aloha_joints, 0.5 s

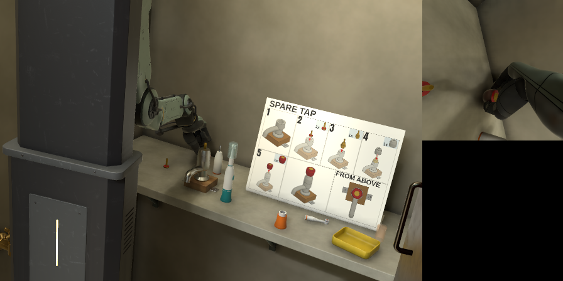R joints 2 10 71 -18 -37 -19, 659 -76 27, 14 -48 -87, 96 28 0, 20, tips 21 31 148, 20 85 149, 8 54 75, -13 52 67. Torso joints 828. Camera -1039 -495 758, 91 21 -36, 27 -96 11
[0.039, 0.167, 1.242, -0.314, -0.648, -0.327, 0.17, 0.021, 0.031, 0.148, 0.020, 0.085, 0.149, 0.008, 0.054, 0.075, -0.013, 0.052, 0.067, 0.828]

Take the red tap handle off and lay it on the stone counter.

[0.037, 0.170, 1.227, -0.331, -0.639, -0.304, 0.04, 0.024, 0.066, 0.134, 0.028, 0.042, 0.132, 0.008, 0.054, 0.076, -0.013, 0.052, 0.067, 0.828]
